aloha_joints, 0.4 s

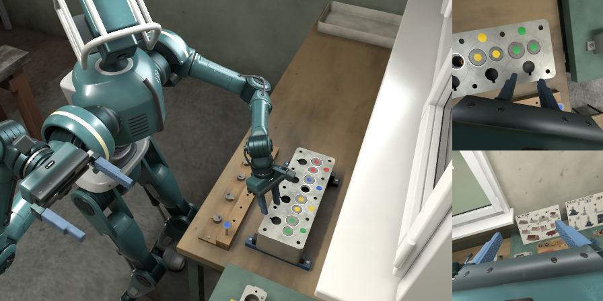R joints 15 80 58 121 -98 92 25, 344 -451 588, 96 -5 -27, -6 -100 -2, 110. L joints 71 17 -76 91 -122 85 46, 519 -1 151, 30 -13 -94, -40 -92 0, 43. Torso joints 430. Base. Camera 688 -745 1142, -28 64 -71, 91 42 2
[1.235, 0.293, -1.320, 1.582, -2.136, 1.484, 0.810, 0.39, 0.255, 1.392, 1.011, 2.119, -1.714, 1.609, 0.429, 1.00, 0.430, 0.000, 0.000, 0.000]

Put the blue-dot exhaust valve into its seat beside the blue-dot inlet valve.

[1.206, 0.154, -1.376, 1.721, -2.200, 1.603, 1.081, 0.39, 0.255, 1.392, 1.011, 2.118, -1.714, 1.610, 0.429, 1.00, 0.430, 0.000, 0.000, 0.000]
